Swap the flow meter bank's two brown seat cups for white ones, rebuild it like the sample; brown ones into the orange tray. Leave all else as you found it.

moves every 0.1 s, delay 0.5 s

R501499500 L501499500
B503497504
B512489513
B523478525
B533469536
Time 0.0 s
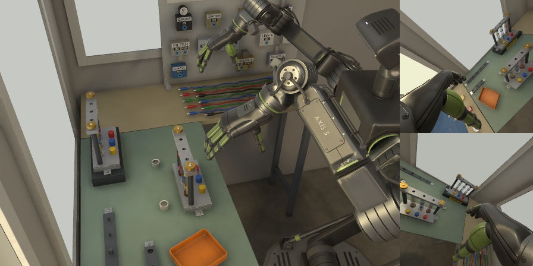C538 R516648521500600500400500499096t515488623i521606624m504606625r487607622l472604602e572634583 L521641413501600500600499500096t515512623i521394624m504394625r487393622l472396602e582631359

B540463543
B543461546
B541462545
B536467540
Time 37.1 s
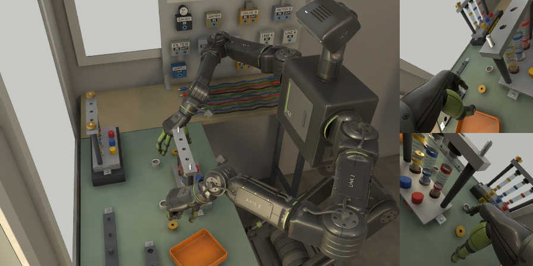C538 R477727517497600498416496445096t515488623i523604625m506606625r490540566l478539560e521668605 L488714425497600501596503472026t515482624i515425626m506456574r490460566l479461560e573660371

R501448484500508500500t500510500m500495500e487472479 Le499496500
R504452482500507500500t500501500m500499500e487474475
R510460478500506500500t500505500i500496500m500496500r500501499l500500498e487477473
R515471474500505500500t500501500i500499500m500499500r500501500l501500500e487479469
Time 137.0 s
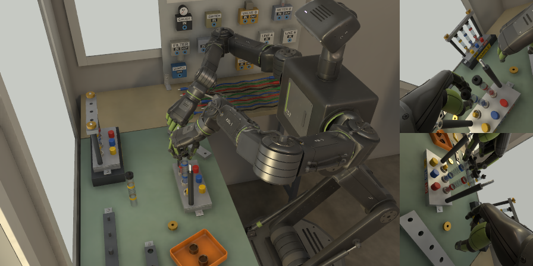C538 R479713520468594514449496414065t515500626i519596627m505563615r490540566l479539559e524665609 L489701474497600500599503489014t515468624i523439625m506440625r490458556l478458551e542637401

R503500501499502499500t500516501i500488501m500489499 Lt500495499i500503499m500502499
R505503504498503497500t500516501m500489500 L501499499500499500500t500501500i500499500m500499500
R506505506496504495500t500512500i500489500m500488500 Lt500502500i499497500m500498500
R507507508495506494500t500505500i500489500m500488500 L501499499500500500500t500504500i499495500m500496500
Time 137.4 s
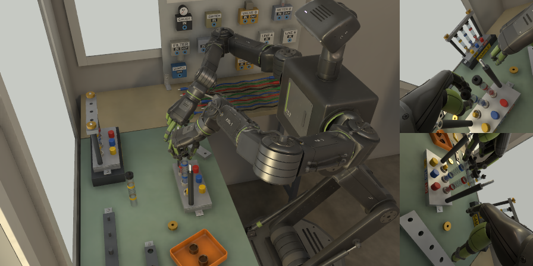C538 R479713520468594514449496414096t515488623i524606624m506605626r490540566l479539559e524665609 L489701474497600500599503489014t515468624i523439625m505440624r490457556l478458551e542637401

R508508509495507494500t500507500i500489500m500489500 Lt500513500i500487500m500485500r500502502l500501501
R510510510495507493500t500508500i500499500m500500499r500500499 Lt500513500i500487500m500485500r501503504l501502505
R510510510494507493500t500501500i500499500m501500500 L502493500i501491500m501489500r500501506l501501504
R510511510494507492500t500501500i500498500m500498500 L502485500r500500504l500500504e504490500
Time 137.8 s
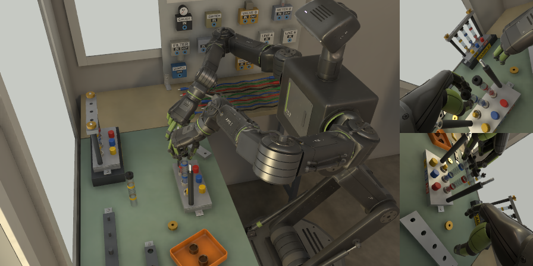C538 R481714522473596512446495416073t515504624i523593625m506593625r490540566l479539559e526666611 L488701474497600500599503490017t515470624i523437625m505439625r490457556l478458551e542637401

R509511510494507493500i500500499m500499501r500500501 L501476499500501500500r500500502l500501504e506486500
R507511509495507494500t500503500i500500499m500499500r500500501 L500471498r500500502e507486499
R506510506496505495500t500501500i500499500m500499500 L493472494500502500500r500500502l501501503e507491497
R506510505497504496500t500503500i500497501m500498500r500500499 L485478488500504500500r500500502e506497495
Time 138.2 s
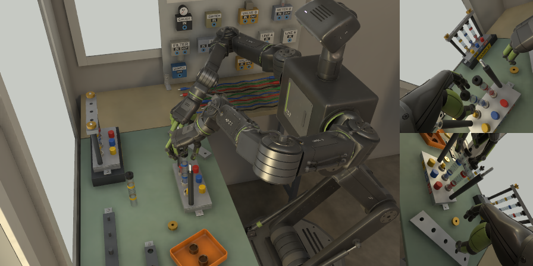C538 R485719526484598506437494423060t515511624i523586626m506586625r490540566l479539559e531667615 L488701474497600500599503489044t515483624i523424625m506424625r490460560l478460554e542637401

R504509504498503497500t500499500i500498501r500500499 L474487483500506500500r500500502e502505494
R503508502499502498500 L464495480501508500500r500500502e497511496
R502506501 L457502478501510500500
L455506478500510500500
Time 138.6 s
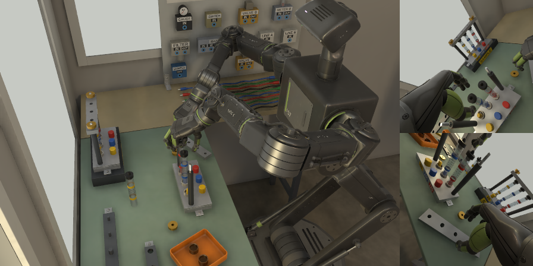C538 R488724530493600499429495430057t515512624i523584625m506584625r490540566l479539559e536668618 L487690473497600500599503487047t515484624i524423625m506422625r490460563l478461558e545631400

L457509480500510500500
L459510481500510501500
L465511483500508501500
L472512486500507501500
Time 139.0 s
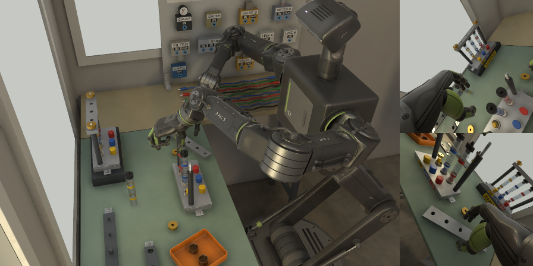C538 R489728531497600497427496432055t515512624i523582626m506583626r490540566l479539559e537668619 L475687467498600501598502478047t515484624i524423625m506422625r490460566l479461559e545633399

L481512490500505501500
L490511494e495507506
L497507497
hold
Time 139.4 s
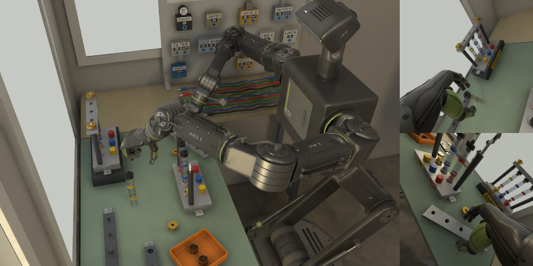C538 R489728531497600497427496432056t515512624i523582626m506583626r490540566l479539559e538668619 L454692458498600501593502463047t515484624i524423625m506422625r490460566l479461560e538645402

hold
hold
hold
R500505497499498500500t500505500i500496500m500495500 L500506500500501500500t500492500i500508500m500507500
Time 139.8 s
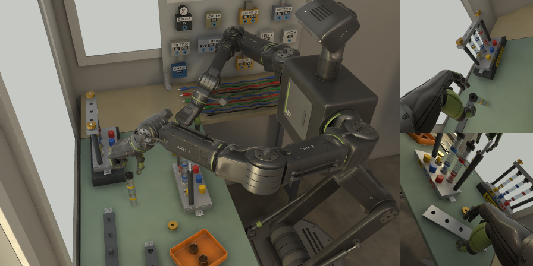C538 R489728531497600497427496432056t515512624i523582626m506583626r490540566l479539559e538668619 L448697455498600502591502459047t515484624i524423625m506422625r490460566l479461560e536649405

R500510496 L500514500t500488500i500511500m500511500
R500511497500498500500i500495500m500495500 L500519500t500489500i500511500m500511500
R501508498t500504500i500494500m500494500 L501519499t500490500i500509500m500510500
R502504499500500500500t500504500i500494500m500495500 L501515499t500498500i500504500m500504500
Rt500504500i500493500m500494500 L502510499t500502500m500499500
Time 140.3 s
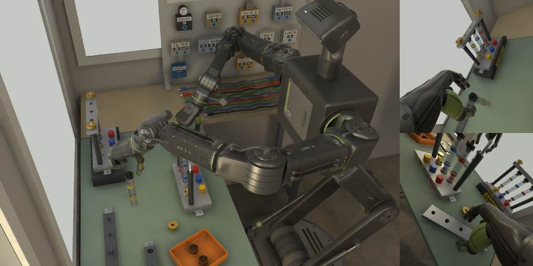C538 R489728531497600497427496432055t515512624i523582626m506582626r490540566l479539559e538669619 L448697455498600502591503459046t515484624i524423625m506423625r490460566l479461560e536650405

Rt500504500i500493500m500494500 L501504500t501493498i499504499m500503499r500500499l500500499
Rt500504500i500493500m500494500 Lt501485496i499507498m500507498r500500497l500500497
Rt500505500i500499500m500494500 Lt500497501i500501501m500503501r500500501l500500501
Rt500505499i500496499m500498499 Lt500499500i500502500m499500500r500500501l500500501
